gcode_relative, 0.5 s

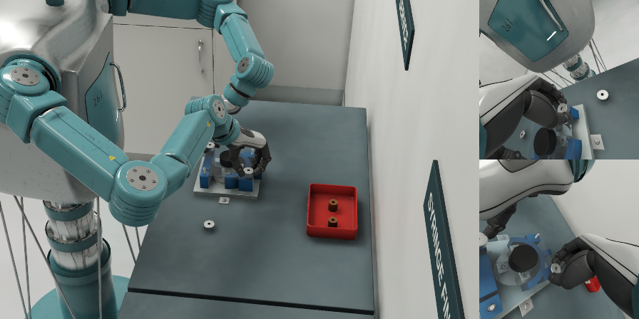R 471 -43 71, 0 0 -100, 87 50 0, 17, tips 15 30 124, 24 62 125, 6 62 125. L 369 46 71, 0 0 -100, 90 43 0, 16, tips 17 -31 124, 25 -63 125, 6 -63 125. Base. Camera 600 -1296 1062, -9 79 -61, 99 12 0

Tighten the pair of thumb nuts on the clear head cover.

T1 G91 G1 X0.3 Y-0.3 Z0.3 A-0.3 B-0.1 C-6.6 S2.1
T2 G91 G1 X-0.4 Y0.2 Z0.0 A0.1 B0.2 C-6.7 S1.7
T2 M100 (thumb) -1.2 0.4 0.2
